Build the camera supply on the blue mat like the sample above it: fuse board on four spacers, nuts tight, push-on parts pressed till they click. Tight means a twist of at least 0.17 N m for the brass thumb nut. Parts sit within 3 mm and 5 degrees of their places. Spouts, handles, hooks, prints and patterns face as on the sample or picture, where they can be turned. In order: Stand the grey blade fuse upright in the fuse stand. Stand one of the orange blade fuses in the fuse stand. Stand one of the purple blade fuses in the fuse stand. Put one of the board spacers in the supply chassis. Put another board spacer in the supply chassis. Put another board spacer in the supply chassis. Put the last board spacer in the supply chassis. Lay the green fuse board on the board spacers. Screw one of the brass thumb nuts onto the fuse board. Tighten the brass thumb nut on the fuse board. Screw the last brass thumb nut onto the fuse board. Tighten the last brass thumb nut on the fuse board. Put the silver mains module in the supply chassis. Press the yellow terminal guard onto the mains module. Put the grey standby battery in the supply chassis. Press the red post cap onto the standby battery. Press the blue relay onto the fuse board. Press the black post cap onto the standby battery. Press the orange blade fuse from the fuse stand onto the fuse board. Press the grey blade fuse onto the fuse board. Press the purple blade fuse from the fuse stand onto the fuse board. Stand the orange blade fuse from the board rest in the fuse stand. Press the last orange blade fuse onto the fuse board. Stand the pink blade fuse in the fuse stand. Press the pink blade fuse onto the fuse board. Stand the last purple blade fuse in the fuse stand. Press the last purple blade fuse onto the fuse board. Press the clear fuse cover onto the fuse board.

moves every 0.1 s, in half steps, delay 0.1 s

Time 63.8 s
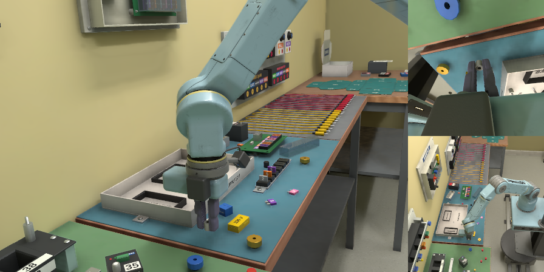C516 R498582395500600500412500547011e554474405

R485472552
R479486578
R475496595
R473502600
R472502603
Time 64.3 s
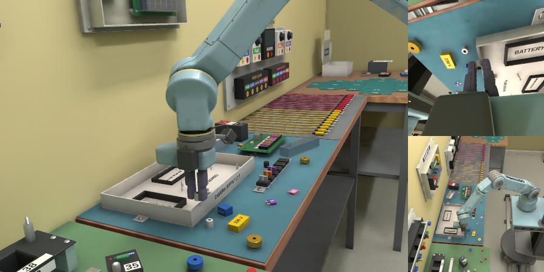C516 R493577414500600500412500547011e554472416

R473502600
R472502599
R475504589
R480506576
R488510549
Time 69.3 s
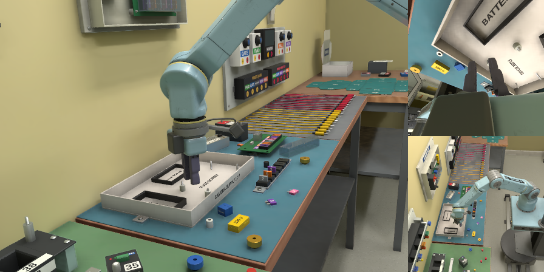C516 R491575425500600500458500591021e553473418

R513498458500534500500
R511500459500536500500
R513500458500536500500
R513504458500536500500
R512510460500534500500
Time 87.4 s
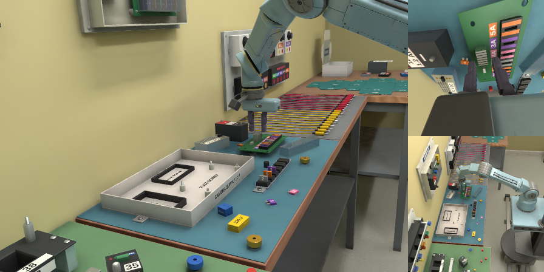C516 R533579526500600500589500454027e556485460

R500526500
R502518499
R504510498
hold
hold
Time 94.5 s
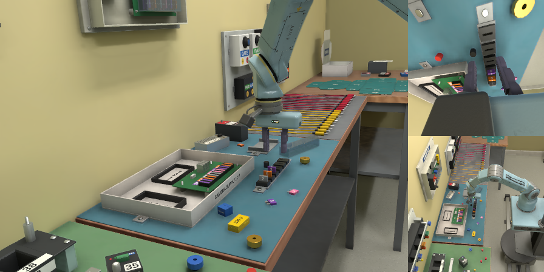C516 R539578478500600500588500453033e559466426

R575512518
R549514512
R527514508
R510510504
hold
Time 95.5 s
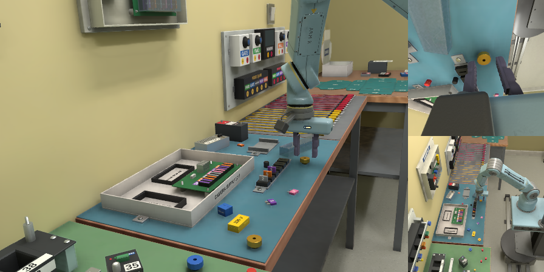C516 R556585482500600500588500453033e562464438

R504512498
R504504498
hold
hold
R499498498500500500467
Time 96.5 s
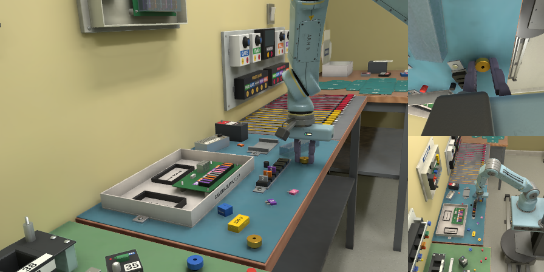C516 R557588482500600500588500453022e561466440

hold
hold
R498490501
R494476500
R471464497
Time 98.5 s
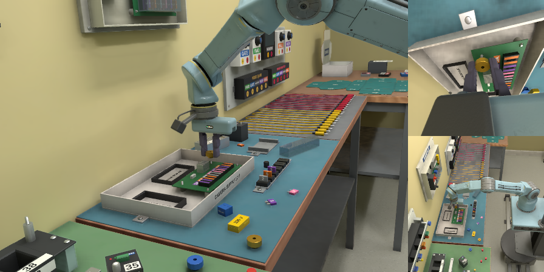C516 R497579478500600500588500453022e545488425

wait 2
R500500500
R500504500498500501500
R500508500
R500510500e496510495
R500510500
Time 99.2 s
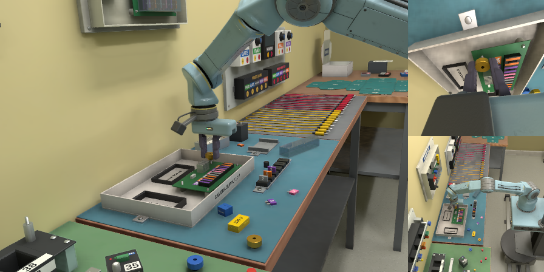C516 R497580478499600500588500453022e545489425

R500510500
R500510500
R500506500
R500500500
hold
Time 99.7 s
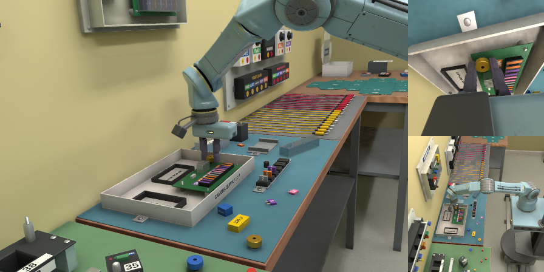C516 R497582478500600500588500453022e544490425

hold
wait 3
R502500504502528499507
R503500507502558499500
R506500508502578499500
R508500508502588499500
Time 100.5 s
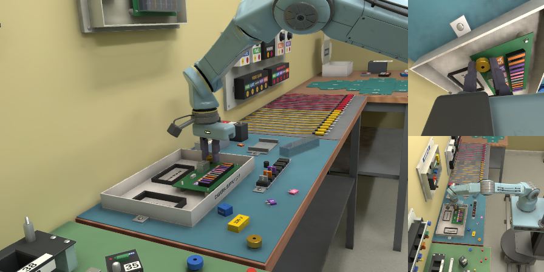C516 R497582478500600500571500430022e543492423

R509500505500592500500
R510500504500594500500
R510500502500594500500
R510500502500592500500e490534472
R509500501500580500500e491532473
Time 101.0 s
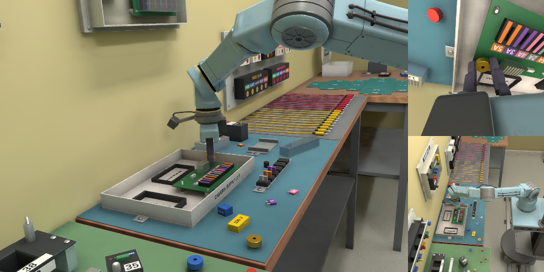C516 R499582479499600501491501400022e541498416

R506500500500566500500
R504500500500538500500
hold
hold
R502500504500500500510
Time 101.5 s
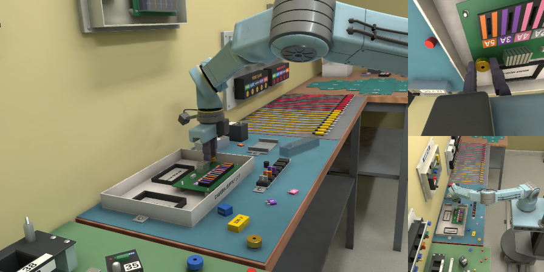C516 R500582479499600501453500412022e539504412

R502500506500494500506
R500500504500468500500
R494500502500438500500
R490500502500412500500
R487500501500398500500
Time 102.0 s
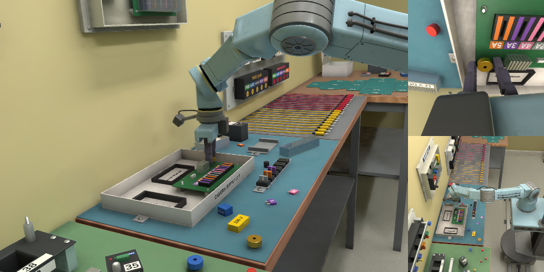C516 R500582480499600501484501401029e540501415

R487500499500394500500
R487500495500392500500
R490500491502392499500e509476522
R492498491502392499500e509478520
R493500488500392500500
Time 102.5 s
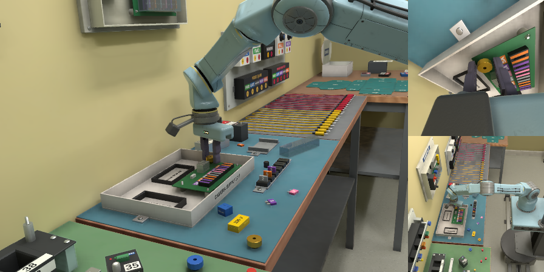C516 R497582479500600501576501434029e543493423

R495500489500392500500
R496498486500392500500
R500500485499392498500
R503500488500394500500
R506500489500394500500
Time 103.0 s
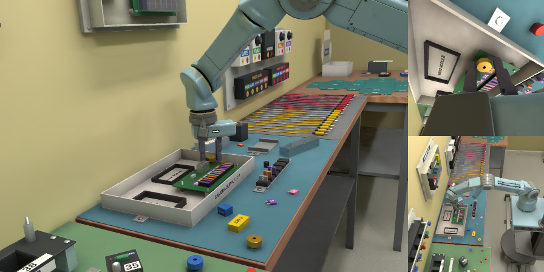C516 R496582476500600500595500531029e546486430

R509500490502392499500
R509500492500392500500
R510500493500394500500e517482530
R514498496500394500500e519482529
R514500498500394500500
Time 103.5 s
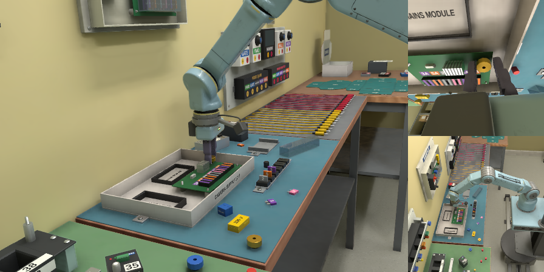C516 R499582473500600501523499597029e551479439

R514500503500392500500
R512500503500392500500
R510500504500392500500
R510500509500394500500
R509500511500392500500
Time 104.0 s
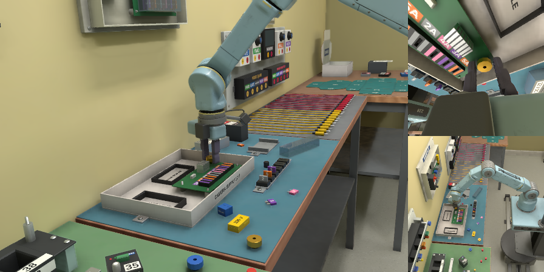C516 R502582474500600501429500570029e557476450

R505500513500392500500
R503500512500396500500
R498500512498408501500
R495500509498424501491e508508525
R495500504500454500500
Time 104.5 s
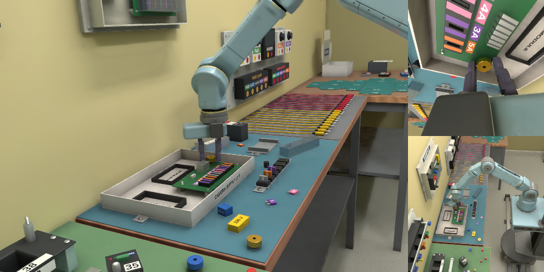C516 R503582477500600500401500483028e562477462

hold
R502500499
R502500499500506500500
R503502497500534500496
R501502493500564500500
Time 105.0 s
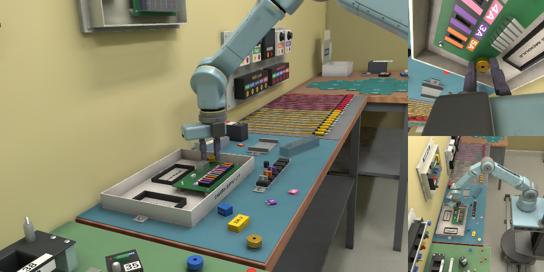C516 R502582477500600501403500474023e562478463

R501502491500588500500
R500502489500604500500
R496502491500608500500
R494502492500608500500
R492502492500608500500
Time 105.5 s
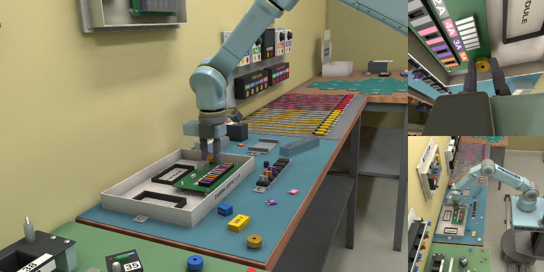C516 R502582475500600501419500559022e559476454

R491502493500608500500
R490502496500608500500
R488502498500608500500e479512455
R489502500500610500500e477516455
R488502503500608500500e479518461
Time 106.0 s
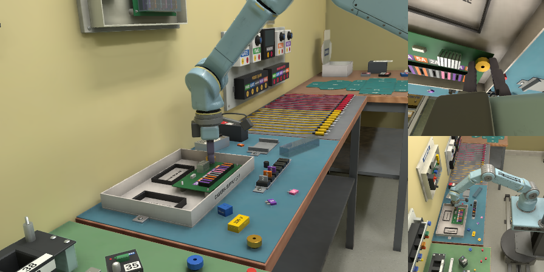C516 R499582474500600501508499600022e553478443

R490502507500608500500e480520463
R491502508500606500500e481522465
R493502509500608500500e482522467
R494502511500608500500e482524468
R497502512500608500500e482528468
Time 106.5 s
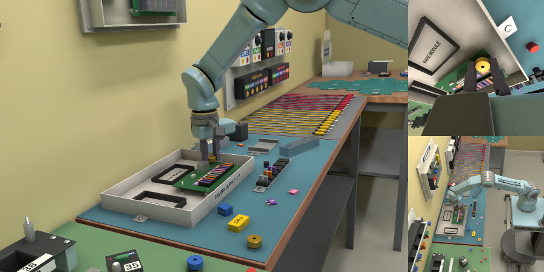C516 R497582475500600501589500545022e548483433

R499502513500608500500
R501502513500608500500
R504502514500608500500
R507502512500608500500
R508502509500608500500
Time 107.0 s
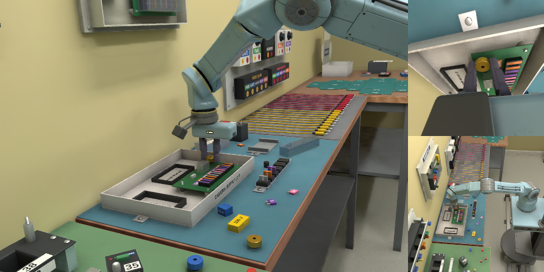C516 R497582478500600500584500446022e544490425

R510502509500608500500
R511502506500608500500
R512502503500608500500e486538467
R512502502500606500500
R511502500500596500500
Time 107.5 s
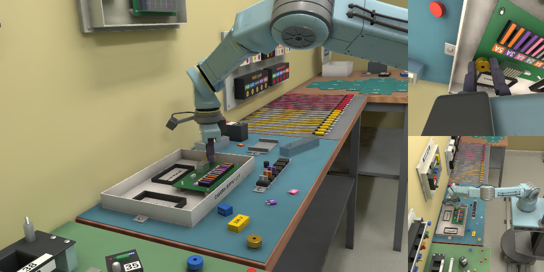C516 R499582479500600501499501400022e541498417

R508502499500578500500
R506500500500544500500
R503500501500514500500
hold
hold
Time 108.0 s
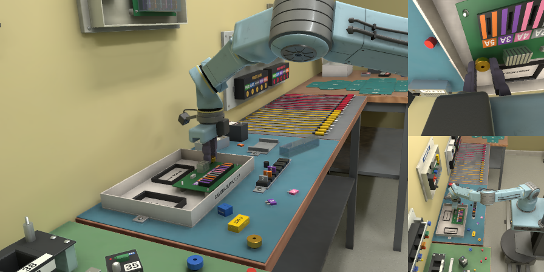C516 R500582479499600501453500412022e539503412

R503500503500500500510
R503502503500494500506
R500502504500466500500
R493500505500436500500
R489498505500414500500
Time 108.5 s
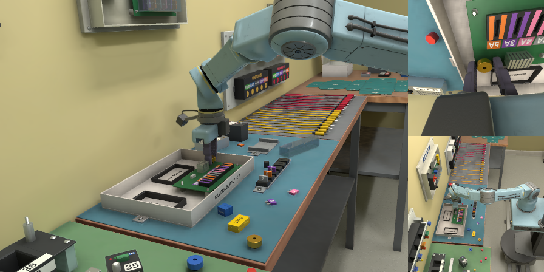C516 R500582480499600501469501405029e540502413

R487500499500400500500
R488500497500394500500e507476527
R487498495500392500500
R491500493502392499500
R491500493500394500500
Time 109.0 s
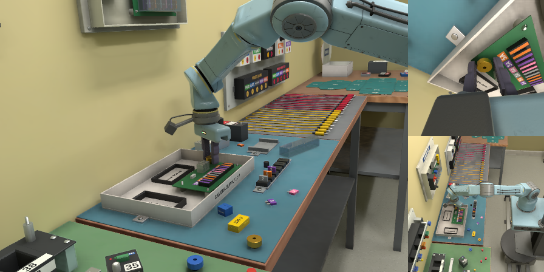C516 R497582479500600501561501421029e542495421

R493500488499392498500
R495500487500394500500
R498498486500394500500
R502500488500394500500
R503500488500392500500
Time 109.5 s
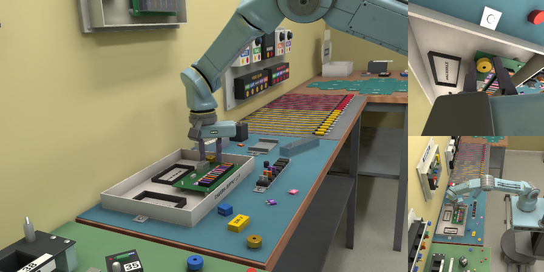C516 R496582476500600500599500511029e546487429

R505500487500392500500e514478522
R508500488500392500500
R509500492500394500500
R511500495500394500500
R514500496500394500500
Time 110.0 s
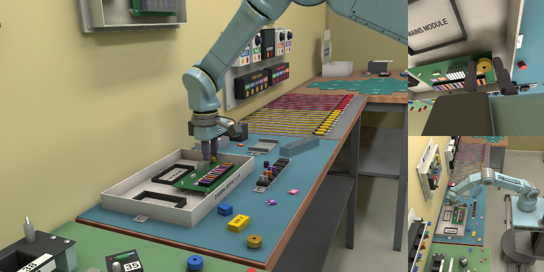C516 R498582474500600500542500591029e550481437

R514500498500392500500
R513500501501392502500
R512500503501394502500
R511500506500394500500
R510500509500392500500
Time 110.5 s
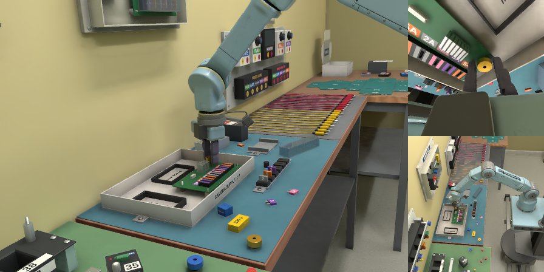C516 R501582474500600501445499583029e556476448

R509500511500392500500
R505498513500392500500e517502536
R501500513500396500500
R498500510500406500500
R495500509500424500491
